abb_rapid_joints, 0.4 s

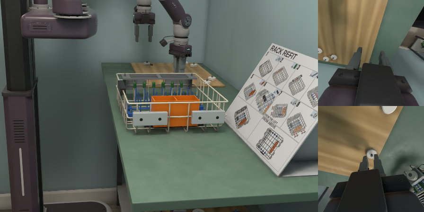R joints -28 61 34 41 0 45 -1, 511 52 63, 0 0 -100, 49 -87 0, 20. L joints 10 18 35 107 0 19 -96, 378 244 174, 0 0 -100, -100 -5 0, 52. Torso joints 881. Base. Camera 93 -1619 459, 19 93 -31, 98 -18 4
T_ROB_R: MoveAbsJ [-28.1,60.7,33.5,41.3,-0.2,44.6,-1.4], vmax, fine, tool0;
T_ROB_R: g_MoveTo 19.6;
T_ROB_L: MoveAbsJ [9.7,17.8,35.4,107.5,-0.3,19.0,-96.3], vmax, fine, tool0;
T_ROB_L: g_MoveTo 52.3;
Set_torso [881.0];
Set_base [0.0,0.0,0.0];

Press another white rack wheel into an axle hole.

T_ROB_R: MoveAbsJ [-27.9,60.6,33.7,41.4,-0.2,44.4,-1.6], vmax, fine, tool0;
T_ROB_L: MoveAbsJ [9.4,17.9,35.4,107.5,-0.4,19.0,-95.9], vmax, fine, tool0;
Set_base [-0.1,0.0,0.0];
